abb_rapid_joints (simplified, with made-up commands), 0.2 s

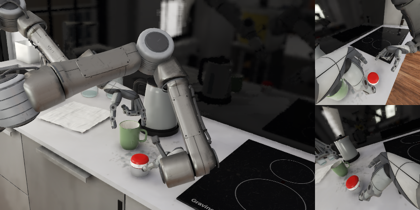R joints 98 50 140 108 -72 -107 -93, 404 -479 93, 32 76 -57, 92 -39 0, 62, tips 10 -2 134, 16 105 135, 7 47 80, -11 43 71. L joints 115 12 -101 100 59 -20 105, 439 -354 178, -35 -32 -88, -67 75 0, 55, tips 11 -2 134, 16 -99 136, 7 -47 80, -11 -43 71. Torso joints 740. Camera -430 -835 661, 84 37 -39, 42 -91 5
T_ROB_R: MoveAbsJ [98.0,49.8,140.2,108.2,-71.8,-107.1,-93.4], v10, fine, tool0;
T_ROB_R: g_MoveTo 62.2;
T_ROB_R: Set_thumb [9.9,-2.4,133.7];
T_ROB_R: Set_index [15.8,104.7,135.4];
T_ROB_R: Set_middle [6.7,47.3,79.9];
T_ROB_R: Set_ring [-10.6,43.4,71.4];
T_ROB_L: MoveAbsJ [114.6,11.8,-100.9,100.4,59.2,-20.3,104.8], v10, fine, tool0;
T_ROB_L: g_MoveTo 54.6;
T_ROB_L: Set_thumb [10.7,-2.4,133.8];
T_ROB_L: Set_index [16.1,-99.1,135.8];
T_ROB_L: Set_middle [6.7,-47.3,79.9];
T_ROB_L: Set_ring [-10.7,-43.5,71.4];
Set_torso [739.7];

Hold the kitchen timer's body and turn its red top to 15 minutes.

T_ROB_R: MoveAbsJ [99.2,51.1,140.2,107.9,-73.1,-105.8,-93.5], v30, fine, tool0;
T_ROB_R: g_MoveTo 61.8;
T_ROB_R: Set_thumb [10.5,-2.6,133.7];
T_ROB_R: Set_index [16.2,104.2,135.7];
T_ROB_R: Set_middle [6.7,47.4,80.0];
T_ROB_R: Set_ring [-10.6,43.4,70.8];
T_ROB_L: MoveAbsJ [115.4,12.3,-101.1,100.8,60.3,-19.7,104.3], v30, fine, tool0;
T_ROB_L: g_MoveTo 55.1;
T_ROB_L: Set_thumb [11.2,-2.5,133.7];
T_ROB_L: Set_index [16.1,-99.7,135.3];
T_ROB_L: Set_middle [6.7,-47.4,80.0];
T_ROB_L: Set_ring [-10.7,-43.5,71.5];
